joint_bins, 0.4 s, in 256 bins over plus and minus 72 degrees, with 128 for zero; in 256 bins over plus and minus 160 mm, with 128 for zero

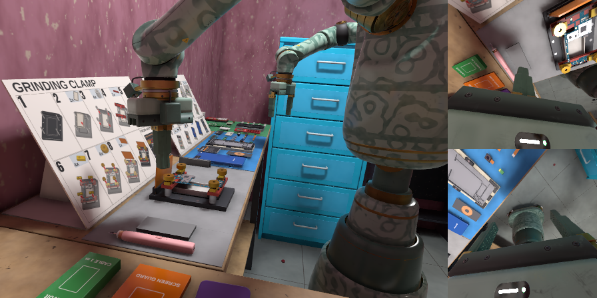R joints 99 14 -115 93 -109 77 -125, 446 -44 149, 0 0 -100, 0 -100 0, 110. L joints 38 101 -71 88 -98 69 -39, 241 646 128, -9 1 -100, -10 -99 0, 0. Torso joints 389. Base. Camera -208 950 310, 67 -70 -27, -71 -70 7

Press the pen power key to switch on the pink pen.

128 128 128 128 128 128 128 255 123 121 110 102 157 118 147 0 128 128 128 128
